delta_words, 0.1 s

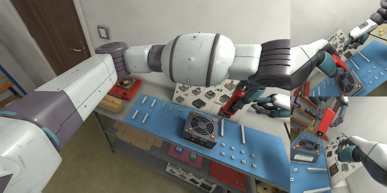R 523 477 363, -32 88 35, -58 -47 67, 0, tips 44 96 117, 40 136 150, 7 50 80. L 369 371 333, 0 100 2, -57 2 -82, 36, tips 22 -29 153, 30 -86 155, 6 -85 154. Base. Head 20 46. Camera 1521, 0 72 70, 100 0 0

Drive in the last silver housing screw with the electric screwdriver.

R right 0 tipaway 0t500500500i500501501m500499500 L left 16 near 35 cw 10 close 15t504471492i500518495m501510497 B500500500
